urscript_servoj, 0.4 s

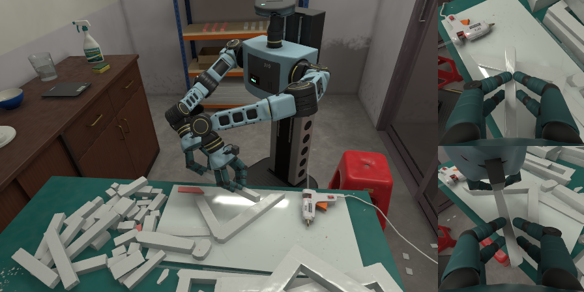R joints 72 -15 -49 36 80 -65 39, 580 207 102, 5 77 -64, 100 -6 0, 9, tips 19 -15 129, 19 10 127, -19 17 129, -19 -16 129. L joints 105 33 -113 72 -100 107 44, 550 344 106, -11 59 -80, 98 19 0, 0, tips 19 11 128, 19 -6 127, -19 -15 130, -19 16 130. Torso joints 535. Camera 930 832 734, -44 -67 -60, -80 60 -8
servoj([1.2646, -0.2616, -0.8494, 0.6338, 1.3909, -1.1403, 0.6764]) # right
rq_move(235) # right
set_thumb([0.019, -0.015, 0.129]) # right
set_index([0.019, 0.010, 0.127]) # right
set_middle([-0.019, 0.017, 0.129]) # right
set_ring([-0.019, -0.016, 0.129]) # right
servoj([1.8334, 0.5712, -1.9694, 1.2523, -1.7380, 1.8704, 0.7740]) # left
rq_move(254) # left
set_thumb([0.019, 0.011, 0.128]) # left
set_index([0.019, -0.006, 0.127]) # left
set_middle([-0.019, -0.015, 0.130]) # left
set_ring([-0.019, 0.016, 0.130]) # left
set_torso([0.535])

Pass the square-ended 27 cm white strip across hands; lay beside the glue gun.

servoj([1.2430, -0.2101, -0.8470, 0.7097, 1.3878, -1.1627, 0.6979]) # right
rq_move(130) # right
set_thumb([0.019, -0.037, 0.131]) # right
set_index([0.019, 0.038, 0.131]) # right
set_middle([-0.019, 0.038, 0.131]) # right
set_ring([-0.019, -0.038, 0.131]) # right
rq_move(255) # left
set_thumb([0.019, 0.010, 0.128]) # left
set_middle([-0.019, -0.005, 0.126]) # left
set_ring([-0.019, 0.006, 0.126]) # left
